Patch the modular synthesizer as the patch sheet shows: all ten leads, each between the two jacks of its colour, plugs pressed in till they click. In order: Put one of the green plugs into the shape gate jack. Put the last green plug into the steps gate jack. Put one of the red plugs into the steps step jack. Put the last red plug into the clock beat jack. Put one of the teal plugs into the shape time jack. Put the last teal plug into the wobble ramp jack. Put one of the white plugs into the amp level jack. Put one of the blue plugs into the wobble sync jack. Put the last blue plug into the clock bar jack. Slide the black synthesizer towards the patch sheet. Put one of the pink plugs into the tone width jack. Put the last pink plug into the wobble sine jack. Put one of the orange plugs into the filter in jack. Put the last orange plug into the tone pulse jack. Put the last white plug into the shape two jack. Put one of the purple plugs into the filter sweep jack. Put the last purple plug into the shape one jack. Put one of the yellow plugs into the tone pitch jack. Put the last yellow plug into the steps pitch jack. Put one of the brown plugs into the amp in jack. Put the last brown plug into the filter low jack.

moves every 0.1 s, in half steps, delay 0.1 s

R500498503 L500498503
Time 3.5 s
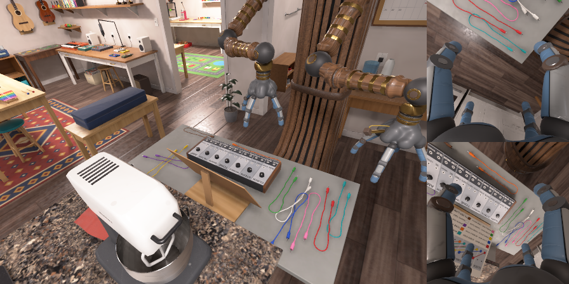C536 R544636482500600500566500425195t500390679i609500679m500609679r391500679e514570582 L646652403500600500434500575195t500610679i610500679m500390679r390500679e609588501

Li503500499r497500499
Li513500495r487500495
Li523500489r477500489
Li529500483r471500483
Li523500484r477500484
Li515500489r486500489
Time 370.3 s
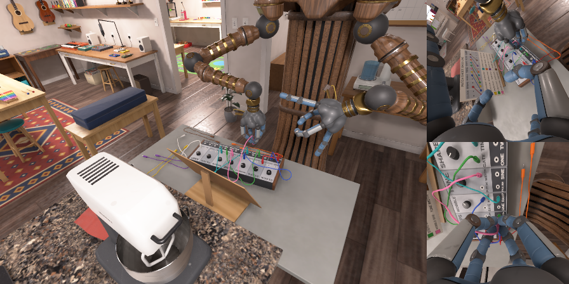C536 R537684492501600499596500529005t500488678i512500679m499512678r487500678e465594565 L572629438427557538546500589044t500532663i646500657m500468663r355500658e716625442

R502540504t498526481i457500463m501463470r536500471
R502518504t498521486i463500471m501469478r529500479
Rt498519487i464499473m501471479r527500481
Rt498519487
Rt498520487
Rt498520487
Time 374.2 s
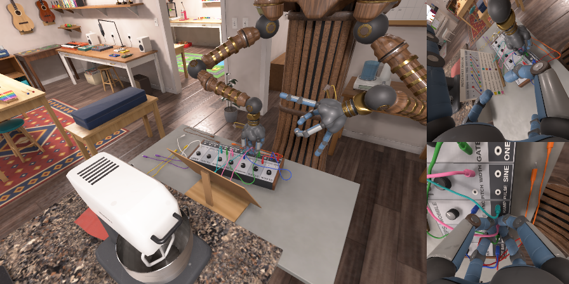C536 R537700493500600498595500530004t500488677i512500679m499512677r488500678e467602566 L572629438427557538546500589044t500532663i646500657m500468663r355500658e716625442

hold
R501500502t500532474i451500453m501454457r546500456
R501502502t500515487i471500475m501473477r527500476
R501504502t500490499i505500495m501506496r495500496
Rt500477502i523500500m501523501r477500501
Rt500475504i527501502m501527504r474501503
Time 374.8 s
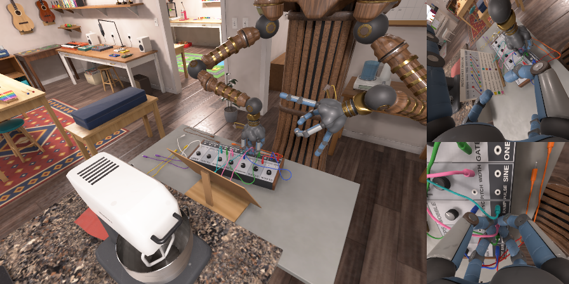C536 R537701493500600498595500530017t500480676i516500675m499517674r483500675e467602566 L572629438427557538546500589044t500532663i646500657m500468663r355500658e716625442

Rt500482503i524500504r473501504
Rt500495501i510500502m500509502r482501502
Ri501500501m500501501r488500501
Ri498500500m500498500r494500501
R500498500r498500501
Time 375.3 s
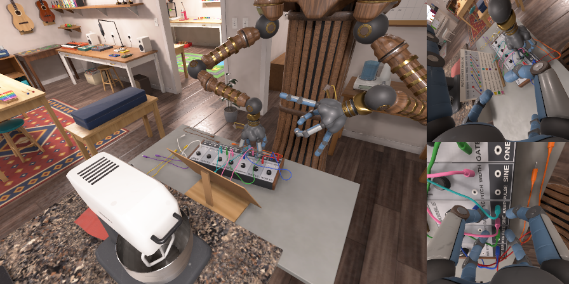C536 R537701493500600498595500530053t500464679i537500679m500537679r455500679e467602566 L572629438427557538546500589044t500532663i646500657m500468663r355500658e716625442

R500496500r501500501
R499494503r503500501
R499492503r504501500 L498500505497502499500
R501484502r505501500 L495506512491504500500
R502468504r506501499 L487512524483510502500
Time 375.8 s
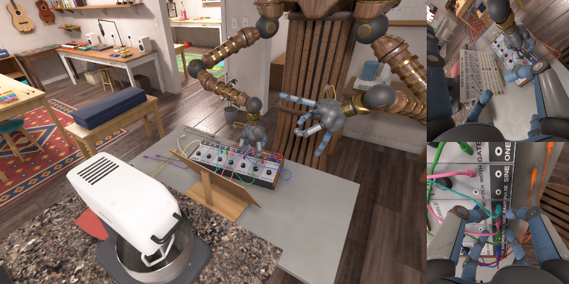C536 R537699492500600498595500530052t500464679i536500679m500536679r459500680e467601566 L571630439428558537548502588044t500532663i646500657m500468663r355500658e716625442

R502438504r506501499 L478522540473520504500
R496412502r505501499 L469530554462528505500
R487400500 L462534563457532503500
R468404498r501499500 L461536566455536504500e456482461
R439422494 L462538568457538503500
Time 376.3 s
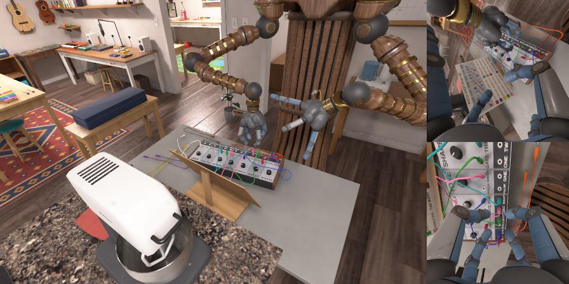C536 R534676492500600497595501530052t500464679i536500679m500536679r465501679e462589568 L563639453435568534568532566044t500532663i646500657m500468663r355500658e707623436

R415442491r499499500 L462538568457538503500
R398460488 L461536566459540503500
R394476488 L461536566461540502500
R392486489 L463538565461542502500
R391492487e495476534 L463538565462542501500e412470461
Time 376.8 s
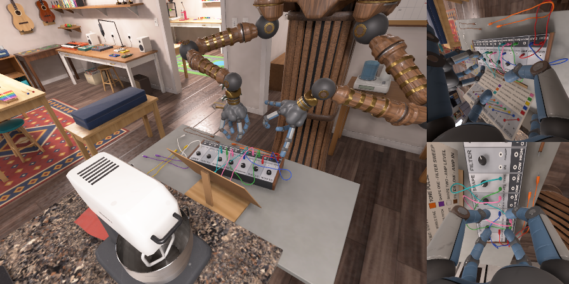C536 R507666489501600498595500530052t500464679i536500679m500536679r464500679e458578581 L552650471446579528584552517044t500532663i646500657m500468663r355500658e689619425

R393496486e495482527 L463538565464544500500
R395498487e497490521 L463538565466546499500
R394498488e498490514 L463536565466546499500
R395498487e498488505 L463536565468546498500
R403498488 L466538566470548497500
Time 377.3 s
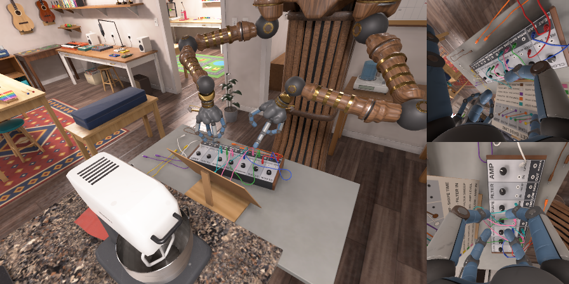C536 R477666485501600498595499530052t500464679i536500679m500536679r464500679e457573587 L541661489458588522580547463044t500532663i646500657m500468663r355500658e659609418

R420498491 L465538564471548496500
R447496493 L465538564473550495500
R473498495 L465538564473550495500
R491498500 L465538564476550496500
L465538564478552495500e384466537
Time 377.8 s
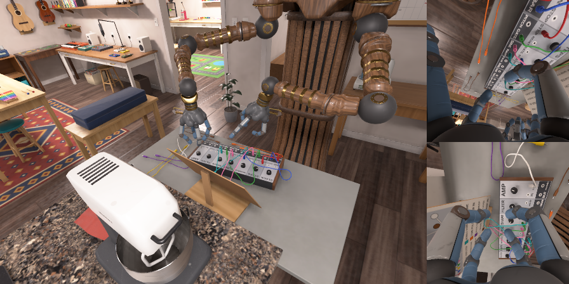C536 R462666483501600498595500530052t500464679i536500679m500536679r464500679e457573587 L531673506471595515552529419044t500532663i646500657m500468663r355500658e625601422

L465538564479552493500e384466546
R504498500 L464540562480552492500e391472554
L466542562482554491500
L466540562483554493500
L466542562485552492500
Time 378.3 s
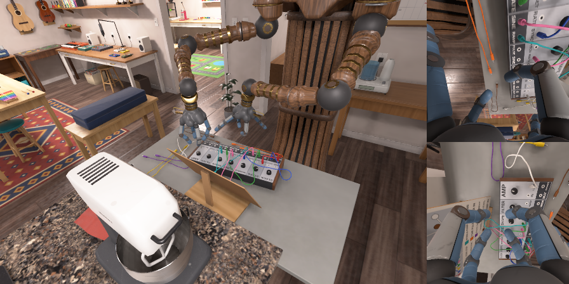C536 R463666483500600498595500530052t500464679i536500679m500536679r464500679e457573587 L521685523486599508505509400044t500532663i646500657m500468663r355500658e595593438

L466544562486554489500
L468546561488554488500
L469550555490552489500e435502586
L477556543492544493500e451510578
L485554528496532496500e471520559
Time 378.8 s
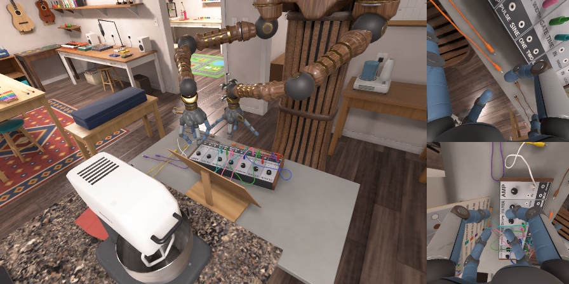C536 R463666483500600498595500530052t500464679i536500679m500536679r464500679e457573587 L512700538499600501457500410044t500532663i646500657m500468663r355500658e575594462

L496544511
L503530501500502500500
hold
L503502501499500503500
hold
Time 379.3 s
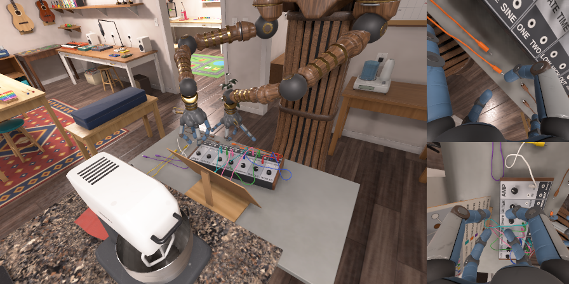C536 R463666483500600498595500530052t500464679i536500679m500536679r464500679e457573586 L511707540500600500451500413044t500532663i646500657m500468663r355500658e574597467

hold
hold
hold
R505498497 L504498498
hold
L504498500
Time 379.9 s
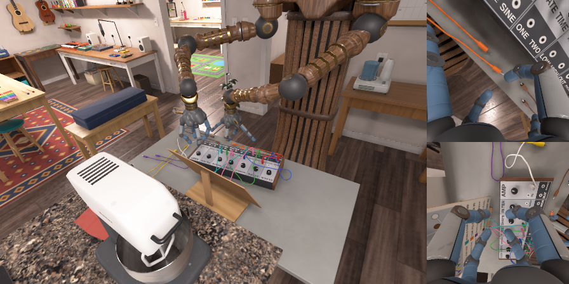C536 R463666483500600498595500530052t500464679i536500679m500536679r464500679e457573586 L511707540500600500451500413044t500532663i646500657m500468663r355500658e574597466

hold
hold
L502510499t500501500m500502500
L504524498500498500500t500497500m500505500
L504534498
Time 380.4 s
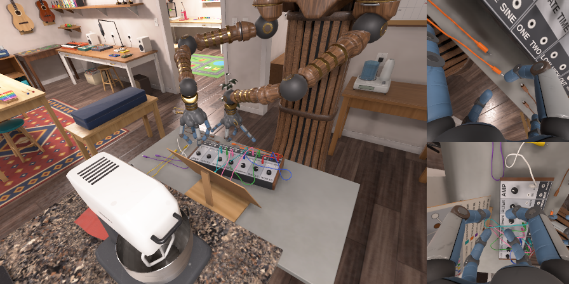C536 R463666483500600498595500530052t500464679i536500679m500536679r464500679e457573586 L511710540500600500452500413042t500532663i646500657m500470663r355500658e574599467

L504536498500498500500t500496500m500505500
L504536500t500497500m500501500
L503532501t500494497i498500501m500508496r502500502e500514513
L503524501t500498500i499500500m500502500r499500500
L502514499t500496498i499500500m500506497r501500501
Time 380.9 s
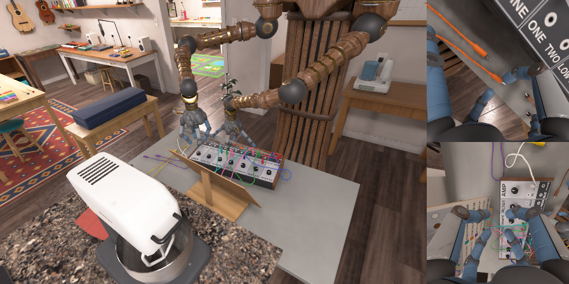C536 R463666483500600498595500530052t500464679i536500679m500536679r464500679e457573586 L511719539501600500452500412028t500525662i644500659m500477661r355500658e575604470

L503508501t500491494i495500504m500514491r505500504
Lt500486490i494500505m500521484r508500507
L503500501t500502503i502500499m500495504r495500496
Lr495500496
Lt500511508i505500496m500484511
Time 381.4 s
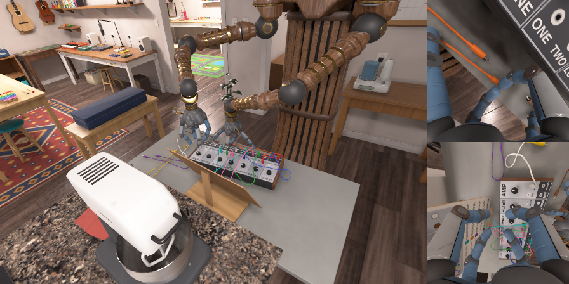C536 R463666483500600498595500530052t500464679i536500679m500536679r464500679e457573586 L511720539500600500452500412015t500518657i644500659m500483659r358500661e575604470

Lt500509507r496500496
Lt500503502r497500497
Lt500499500
R504496500 Lr496500496
Lt500494499m500505500r497500497
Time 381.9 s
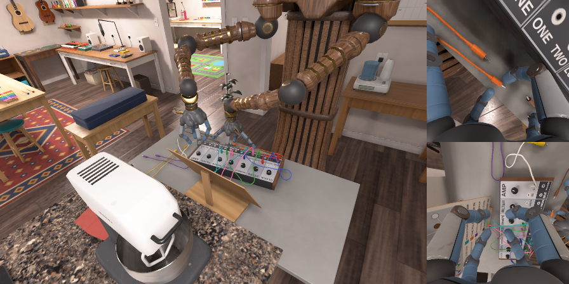C536 R463666483500600498595500530052t500464679i536500679m500536679r464500679e457573586 L511720539500600500452500412029t500524663i646500658m500476663r357500661e575605470

Lt500494499
Lt500495500m500505500
Lt500495500m500505500
Lt500495500m500505500
Lt500495500m500505500
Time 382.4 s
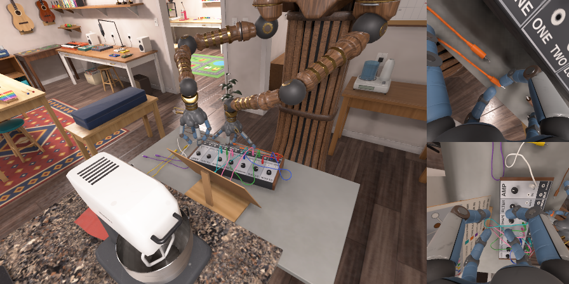C536 R463666483500600498595500530052t500464679i536500679m500536679r464500679e457573586 L511720539500600500452500412014t500516663i646500658m500483663r358500661e575605470

Lt500495500m500505500
Lt500495500m500505500
Lt500499500m500505500
Lt500499498i499500501m500503497
Lt500497496i495500505m500506494r499500499
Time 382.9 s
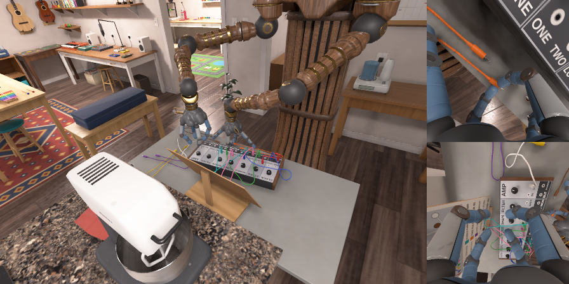C536 R463666483500600498595500530052t500464679i536500679m500536679r464500679e457573586 L512720539500600500452500412006t500513663i646500658m500487664r358500661e575605470

Lt500495496i493500506m500508493r504500503
Lt500496497i492500506m500505496r507500505
Li492500506r505500504
Lt500496497i492500506m500506496r503500502
L504500498500500500500t500495497i492500506m500507495r502500502
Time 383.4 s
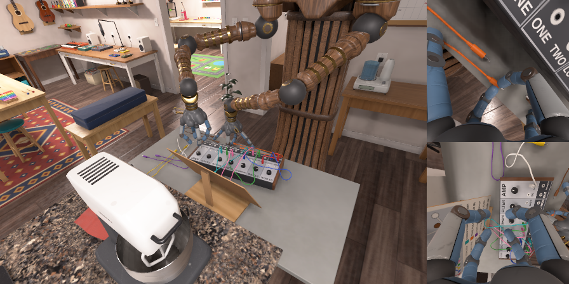C536 R463666483500600498595500530052t500464679i536500679m500536679r464500679e457573586 L511720539500600500452500412005t500512662i637500665m500488662r366500668e575605470

Li492500505r503500502
Lt500494496m500508494r500500499
L503498501i496501503m500509493r498500498
L503492501t500493495i496501503m500510493r499500499
L503486501501498502500i498500502m500511492r502500501
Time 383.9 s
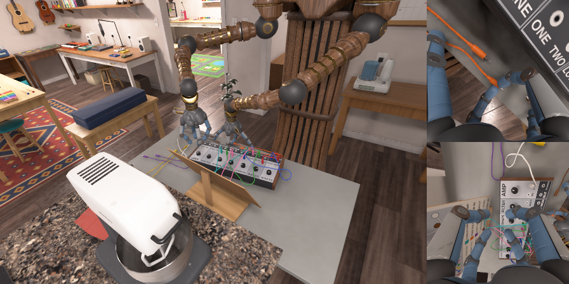C536 R463666483500600498595500530052t500464679i536500679m500536679r464500679e457573586 L512720539500600500452500412004t500512662i634500667m500488662r365500667e575604470

L503476501501494502500t500492494i499500500m500512491r502500501
L503468501501492502500
L502460499501492502500t500491493i501500499m500513490
L503452501502488504500e500478482
L502444499504484503500t500490493i500500501m500515489e502472477
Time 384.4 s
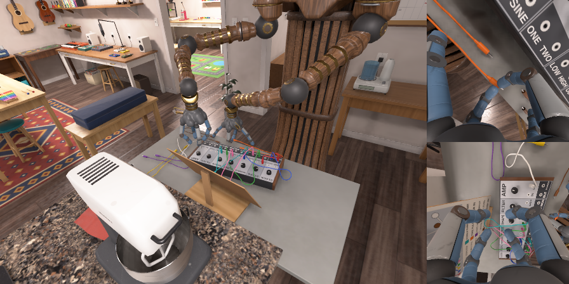C536 R463666483500600498595500530052t500464679i536500679m500536679r464500679e457573586 L511710539498600501460500409004t500512662i633500667m500488662r367500668e576600465

L502436499504482503500
L502428499504480504500t500489491i498500501m500516487r501500501
L504420498504478504500i503500497m500517486r502500501
L504412496507476505500t500488490i504500497m500519485e510466466
L503404492507472505500i499500500r502500501e511460463
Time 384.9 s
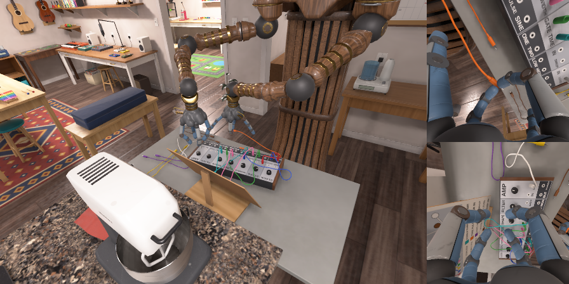C536 R463666483501600498595500530052t500464679i536500679m500536679r464500679e457573586 L511690539492600505479503402004t500511663i635500666m500487663r369500669e579592456

L501400488507470505500i495500503m500520484r501500501e514464464
L500400482509466505500t500487489i496500502m500520483r501500501e522466458
L503402474512464505500t500486488i496500502m500521482r502500501e527468455
L505408466512464505500
L508416458512464505500i497500502m500522481r502500501
